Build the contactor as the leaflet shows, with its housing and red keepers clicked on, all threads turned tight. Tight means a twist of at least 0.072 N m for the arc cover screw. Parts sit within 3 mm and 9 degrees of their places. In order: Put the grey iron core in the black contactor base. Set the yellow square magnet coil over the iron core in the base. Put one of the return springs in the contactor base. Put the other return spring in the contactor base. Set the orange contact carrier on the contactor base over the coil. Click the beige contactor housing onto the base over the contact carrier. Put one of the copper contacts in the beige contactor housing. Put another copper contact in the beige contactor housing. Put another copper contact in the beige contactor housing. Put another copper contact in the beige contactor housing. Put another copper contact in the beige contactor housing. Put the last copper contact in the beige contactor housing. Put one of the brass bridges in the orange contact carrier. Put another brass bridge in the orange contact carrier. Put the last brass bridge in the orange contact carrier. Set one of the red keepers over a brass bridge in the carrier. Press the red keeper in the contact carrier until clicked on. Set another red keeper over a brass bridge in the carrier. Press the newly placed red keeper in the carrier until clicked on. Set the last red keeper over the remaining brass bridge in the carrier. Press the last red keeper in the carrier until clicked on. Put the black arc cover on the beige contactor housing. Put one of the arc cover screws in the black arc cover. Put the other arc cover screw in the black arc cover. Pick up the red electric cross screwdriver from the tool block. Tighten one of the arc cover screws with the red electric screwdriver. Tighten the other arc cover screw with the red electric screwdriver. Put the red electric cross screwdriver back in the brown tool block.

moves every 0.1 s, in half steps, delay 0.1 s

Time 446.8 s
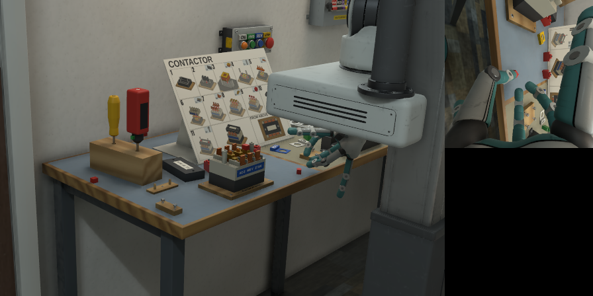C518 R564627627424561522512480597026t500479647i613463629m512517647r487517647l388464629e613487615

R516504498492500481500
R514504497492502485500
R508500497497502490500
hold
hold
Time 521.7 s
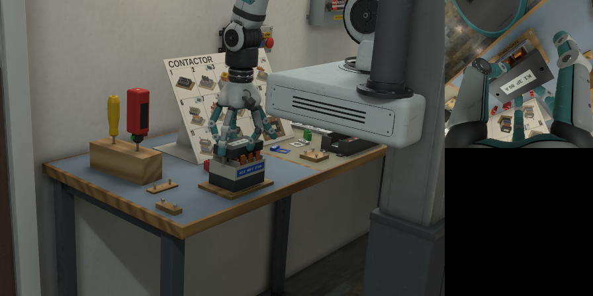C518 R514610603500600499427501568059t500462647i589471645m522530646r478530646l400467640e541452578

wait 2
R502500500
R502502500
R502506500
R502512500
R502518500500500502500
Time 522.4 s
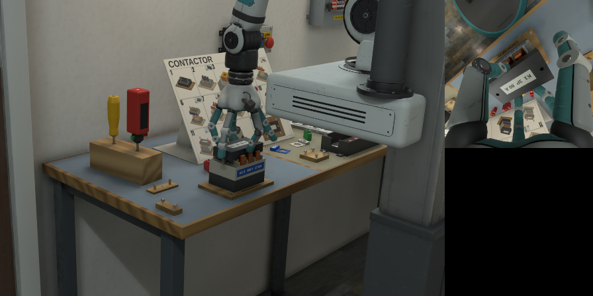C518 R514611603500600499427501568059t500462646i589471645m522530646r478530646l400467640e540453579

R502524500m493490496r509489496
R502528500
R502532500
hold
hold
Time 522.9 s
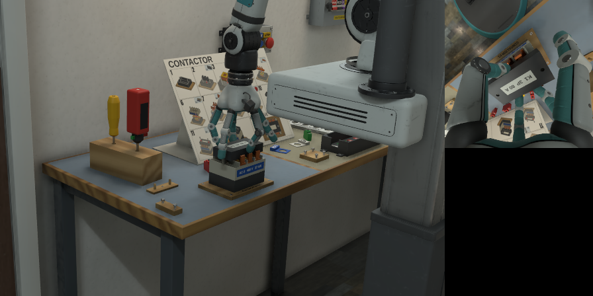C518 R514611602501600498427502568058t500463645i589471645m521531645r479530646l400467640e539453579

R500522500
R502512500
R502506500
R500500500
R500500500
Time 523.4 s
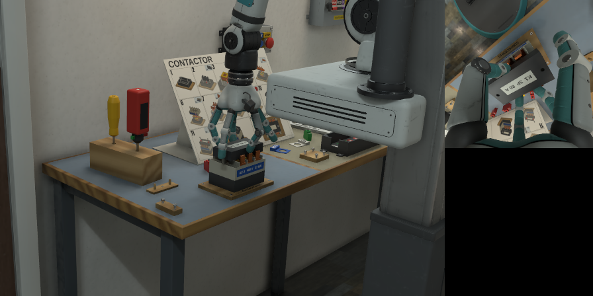C518 R514611602501600498427502568059t500463646i589471645m521531646r479531646l400467640e540453579

R502500500
hold
hold
Rt500509497m497494498r504493498
Rt500499500m500499500r500499500
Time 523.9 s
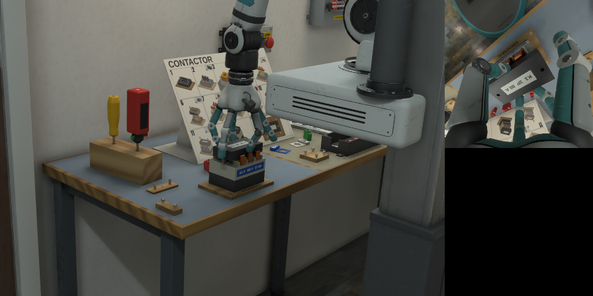C518 R514611602500600499427501568059t500463646i589471645m521531646r480531646l400467640e540453579

Rm500501500r499500500
Rm500501500r499501500
Rt500499500m501501500
Ri502500499r499501500l499500499
Rt500496500m503503500r497504500
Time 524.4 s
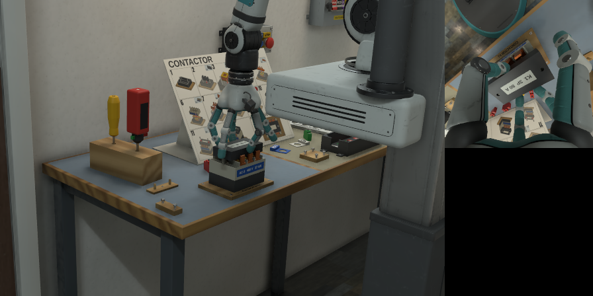C518 R514611602500600499426501568062t500461646i589471645m522533646r479532646l400467640e540453579

hold
Rt500496500m504504500r496504500
Rr496504500
R500490502t500499500r496504501
R500470502t500501500m503503501r497504501
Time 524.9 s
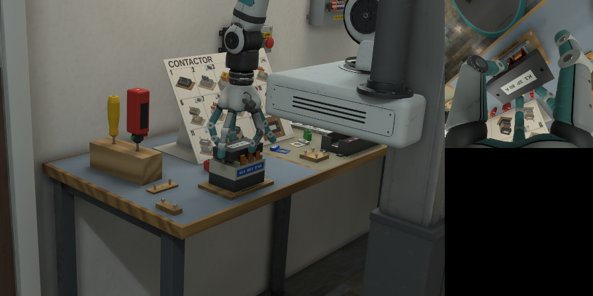C518 R514611602500600499426500568069t500456646i591471644m524535645r477534645l403469642e540453579

R502466500i505498498m500500501l494498496
R504480498i511496494r500499500l492497495
Ri513495492m500498500l488496491
Rt500499501i513496491m500499500l492498494
Ri511496492
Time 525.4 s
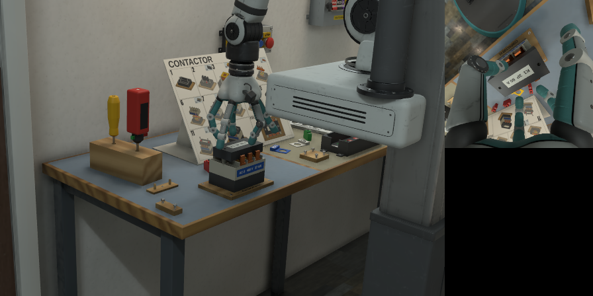C518 R514606602500600499427500568072t500457646i600467639m525536646r474537646l397466638e544450575

Ri508497493l496499496
R502496498t500502500i505498495m500499500r500499500l494498495
R497476490t500505500m498496500r502496500
R486458477t500508500m496494500r504493500
R465472451t500510500m494492500r506491500
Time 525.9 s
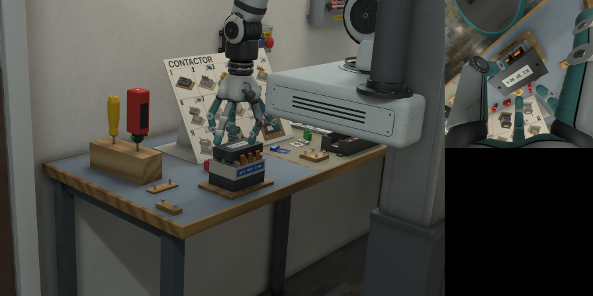C518 R513604602500600499427500568069t500458647i612463630m525535646r475535646l390465632e545448574

R447498427t500511500m493491500r507491500
R440516417t500511500m493491500r507491500
R438520416500500500500t500511500m493491500r507491500
R438520416t500511500m493491500r507490500
R440520415t500506500m494491500r506491500
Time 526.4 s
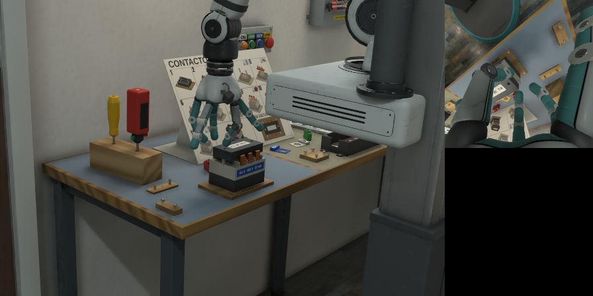C518 R500603584500600500427500568037t500475647i613463629m516522647r484522647l389464631e538448564

R440526417t500505500m497496500r503496500
R444538421500502502500t500502500m499498500r501498500
R454558436t500509496i499501502m496495497r504494497l500500499
R465574453t500501500i500500501m499498500r501498500l498499498
R481574474t500503498m498497498r502497498l498499498
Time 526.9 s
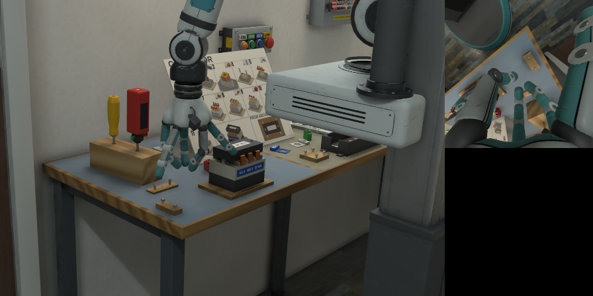C518 R484613562500600501427500569017t500485646i613463629m510514646r490514646l389464631e523456555

R495558488t500497502m500500501r499501501l496499496
R502530498t500498501i501500499l498499498
R502508500l498499498
hold
Rl499500499
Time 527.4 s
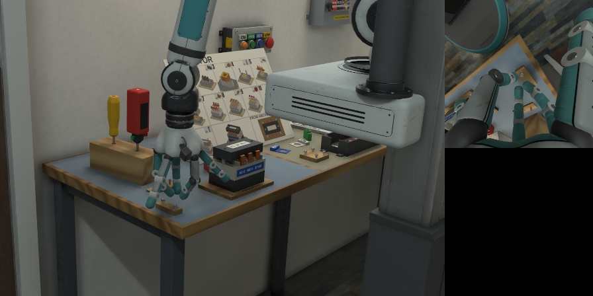C518 R481625559500600500427500569016t500484646i611464630m509513646r491513646l388464630e513466554

hold
hold
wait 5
R498512496
R495526492
R495530492
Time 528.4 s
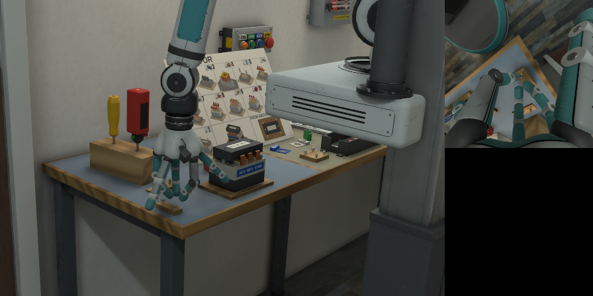C518 R481627558500600500427500569016t500484646i612464630m509513647r490513646l387463629e512466554

R498526496
hold
R504504500
R504502500
Rm501501501
Rt500502500m500500501r501500501
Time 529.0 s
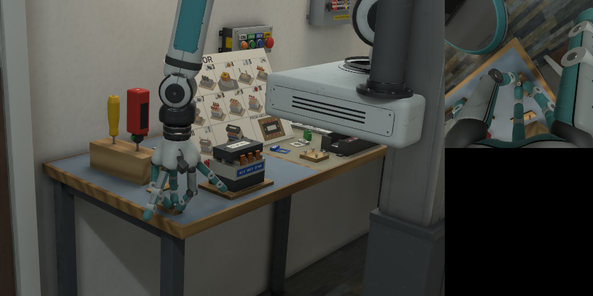C518 R480632557500600500427499569015t500484647i612464630m509512646r490512646l387463629e508471554

Rt500505500m498497500r503497500
hold
Rt500505500m497496500r503496500
Rt500505500m497497500r503497500
Rt500500499m498498500r500501500
Rt500503497i500500499m498498498r502498498l502500501
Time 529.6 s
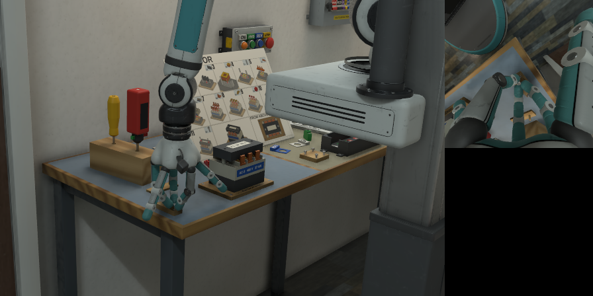C518 R480631558499600501427499569006t500489647i612464630m507509647r493509647l387463629e508471553

Rt500505496i498501502r503497497l505501505
Rt500505498i496501503m499498498r503497498l506502505
Ri497501503l506502505
Ri497501502l506502505
Rr502497499l506502505
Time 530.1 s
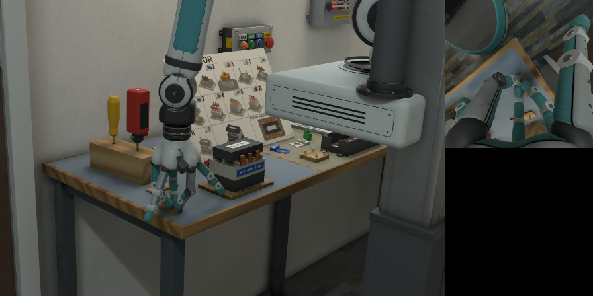C518 R480632557499600500427499569006t500490646i606466636m507509646r493509646l393465634e508471554

Ri499500501l506502504
R504500500i496501503l503501502
R504496500
R504490500i499501501l503501501
R502486500i499500500r501496498
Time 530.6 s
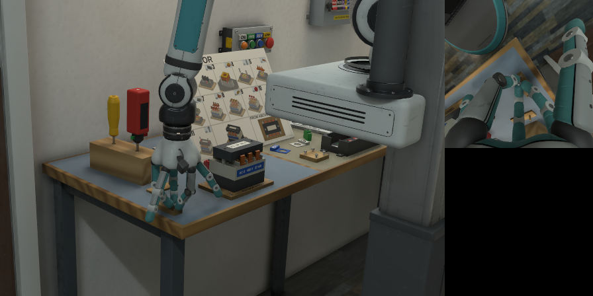C518 R480631557500600500427500569006t500490647i602467638m507509646r494509647l400467639e508471553

R502484500
R502480500
R504472500i497501502r503497498
R507448505
R511424513
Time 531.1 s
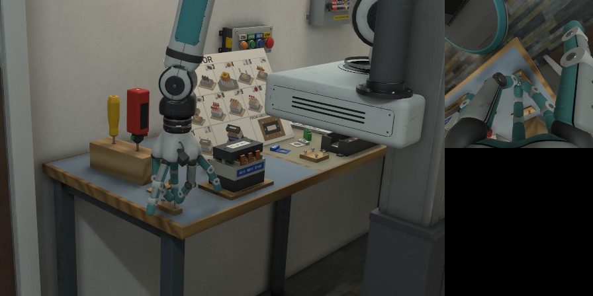C518 R480627557500600500427500569006t500490647i600467639m507509646r493509647l403468640e511467553

R525414530
R539416548
R551434567
R560454579
R566470584
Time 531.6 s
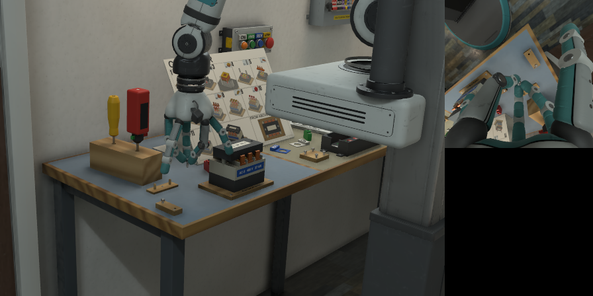C518 R488607567499600500427499569006t500490647i598468641m507509646r493509647l403468640e530452557

R569478588
R569484586
R562488580
R544504558
R525520534
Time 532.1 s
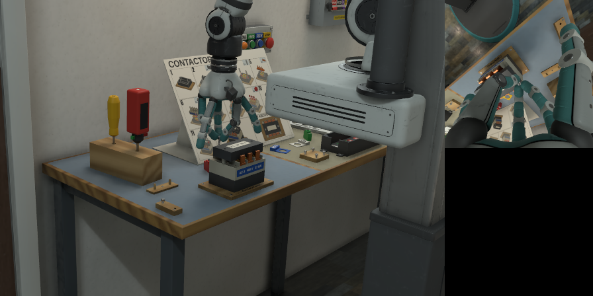C518 R505601590499600500427500569006t500490647i598468641m507509646r493509647l403468640e543447566

R511518513
R504506504
hold
hold
Rm498498499r502496497
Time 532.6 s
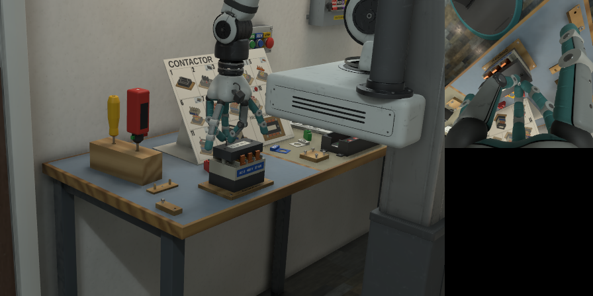C518 R508604594500600500427500569006t500490647i598468641m507509646r493509647l403468640e542448570

hold
hold
hold
hold
R497498494
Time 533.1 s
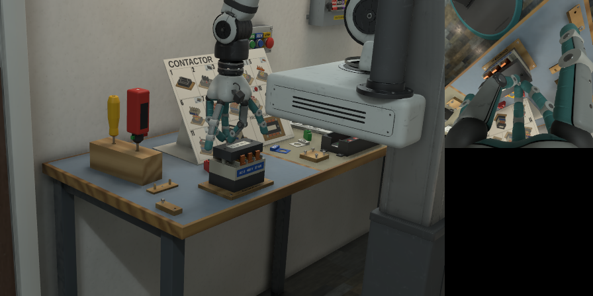C518 R508604594500600500427500569006t500490647i598468641m507509646r493509646l403468640e542448570

R493498491
R495498492
hold
hold
hold
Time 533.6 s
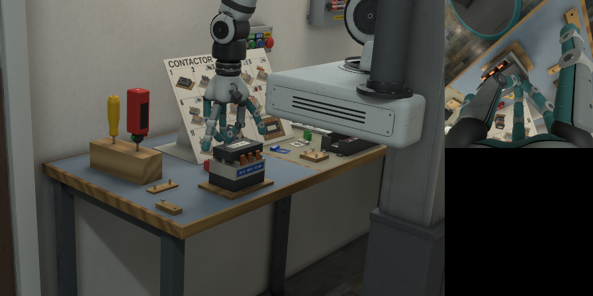C518 R506604593500600500427500569006t500490647i598468641m507509646r493509646l403468640e541448569

R504502500
R502504500
R502506500
R502508500
R504512500
R504512500
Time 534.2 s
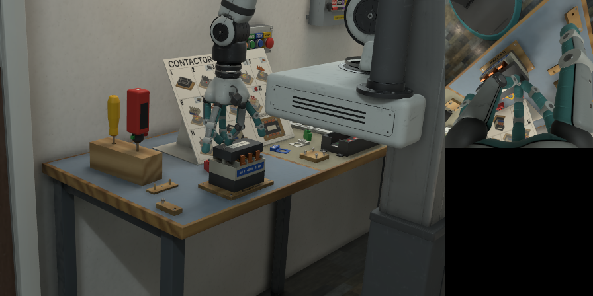C518 R506605593500600500427500569005t500490647i598468641m507509646r493508646l403468640e540449570

R504510500m497497498r503498499
Rm498498499r501500500
Rm499498499l499500500
Ri501500499l498500500
Rr501499500
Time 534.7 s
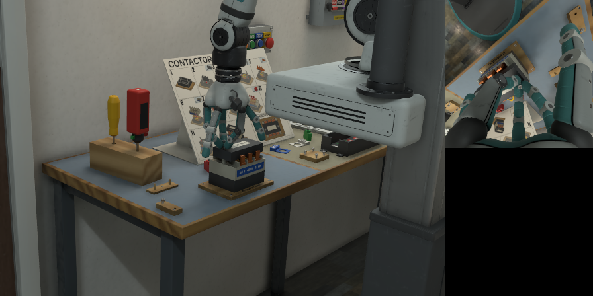C518 R506607593500600500427500569002t500492645i598468641m506508646r494507645l403468640e538450571

Rl499500500
R502496500r501499499
R502490500
R502484502m498498499r501499499
R502480502
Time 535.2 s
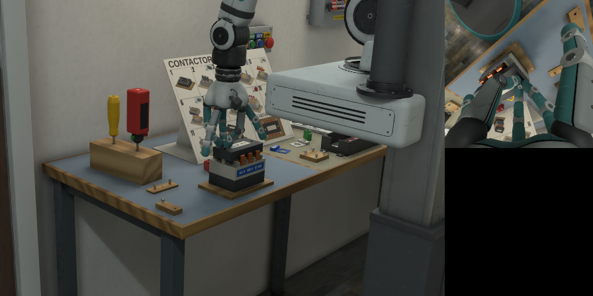C518 R506607593500600500427500569002t500492645i599468640m506508646r494507645l400468640e539450570

R504480500
R504488500r501498499
Ri499500501
hold
R502498500
